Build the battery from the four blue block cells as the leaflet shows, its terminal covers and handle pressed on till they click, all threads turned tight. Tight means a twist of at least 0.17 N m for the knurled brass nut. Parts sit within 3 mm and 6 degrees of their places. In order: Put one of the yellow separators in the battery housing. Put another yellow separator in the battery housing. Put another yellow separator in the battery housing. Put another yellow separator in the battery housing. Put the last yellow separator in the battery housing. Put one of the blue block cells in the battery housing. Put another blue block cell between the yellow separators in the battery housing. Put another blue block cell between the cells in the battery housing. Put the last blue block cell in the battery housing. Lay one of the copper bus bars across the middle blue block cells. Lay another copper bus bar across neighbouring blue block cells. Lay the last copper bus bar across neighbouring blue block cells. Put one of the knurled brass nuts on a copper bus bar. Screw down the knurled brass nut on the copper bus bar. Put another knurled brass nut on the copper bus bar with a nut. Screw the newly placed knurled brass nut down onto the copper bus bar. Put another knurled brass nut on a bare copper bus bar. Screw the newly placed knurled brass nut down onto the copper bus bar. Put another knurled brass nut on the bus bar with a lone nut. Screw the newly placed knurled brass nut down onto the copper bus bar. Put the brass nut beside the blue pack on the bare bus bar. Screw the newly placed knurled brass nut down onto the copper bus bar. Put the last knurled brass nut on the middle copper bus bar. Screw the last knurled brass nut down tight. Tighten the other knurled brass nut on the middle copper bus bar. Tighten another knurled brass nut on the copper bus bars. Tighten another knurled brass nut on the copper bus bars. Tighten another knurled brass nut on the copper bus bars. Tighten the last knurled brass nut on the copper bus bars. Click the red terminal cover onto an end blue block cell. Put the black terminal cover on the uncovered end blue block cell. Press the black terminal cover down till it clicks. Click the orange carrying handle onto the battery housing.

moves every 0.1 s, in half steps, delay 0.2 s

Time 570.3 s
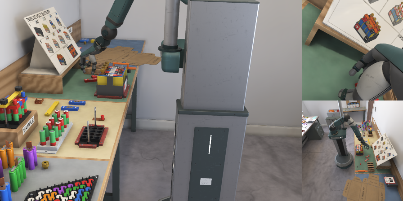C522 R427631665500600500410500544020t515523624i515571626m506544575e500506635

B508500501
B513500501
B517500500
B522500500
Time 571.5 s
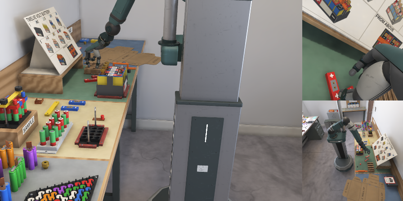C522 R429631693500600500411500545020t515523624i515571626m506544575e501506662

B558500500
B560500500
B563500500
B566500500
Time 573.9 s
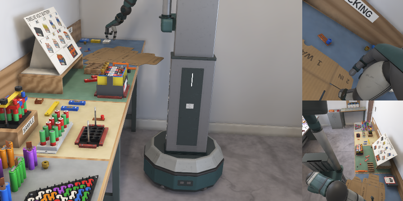C522 R436631871500600500411500545020t515523624i515571626m506544575e508506839

B559500500
B556500500
B553500500
B549500500
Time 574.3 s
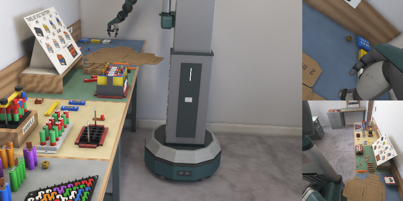C522 R437631897500600500411500545020t515523624i515571626m506544575e509506865

B545500500
B541500500
B538500500
B533500500
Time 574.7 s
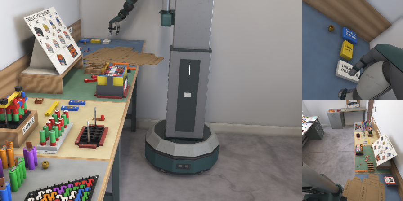C522 R438631918500600500411500545020t515523624i515571626m506544575e510506886

B529500500
B524500500
B520500500
B515500500
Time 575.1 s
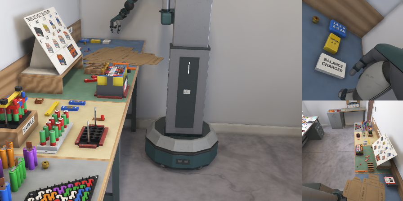C522 R438631933500600500411500545020t515523624i515571626m506544575e510506901

B511500500
B506500500
B502500504
B500500516
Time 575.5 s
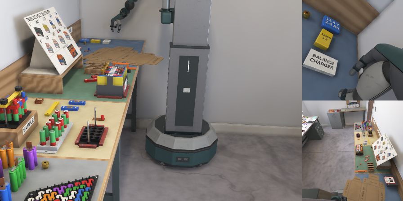C522 R439631940500600500411500545020t515523624i515571626m506544575e511506907

B500500535
R500500497500500500500 B500500552
B500500561
R500500497 B500500561
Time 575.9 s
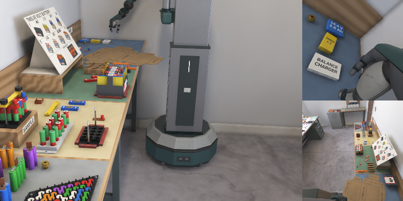C522 R435631934500600500409500541020t515523624i515571626m506544575e508506905

B500500553
B500500538
R500500503 B500500519
hold
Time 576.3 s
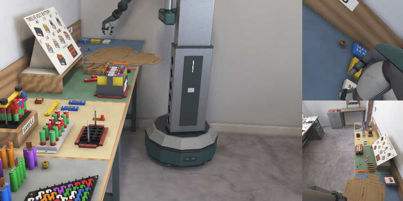C522 R425632909500600500403500525020t515523624i515571626m506544575e502506893

R502500504
hold
hold
hold
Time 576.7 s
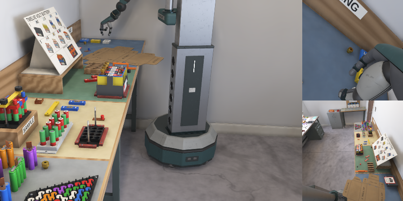C522 R423632904500600500402500522020t515523624i515571626m506544575e501506891

R483504503
R462510506
R438518508
R418524511
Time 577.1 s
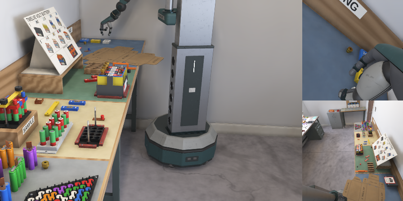C522 R422632905500600500402500522020t515523624i515571626m506544575e500507891

R397530514
R386534514
R390532512499500501500
R403528511
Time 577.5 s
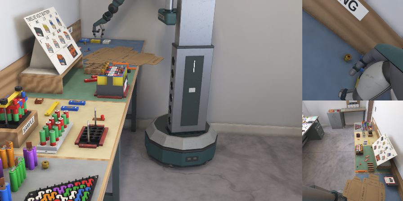C522 R406637907500600499402501522020t515523624i515571626m506544575e494520892

R427520508
R451514506
R473506502
hold
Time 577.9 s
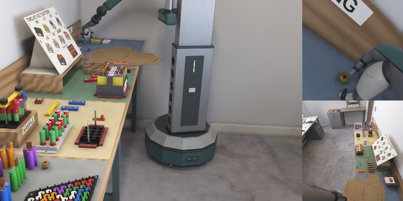C522 R386643909501600499402501521020t515523624i515571626m506544575e488543892

hold
hold
R500512500501498501500
R499522499
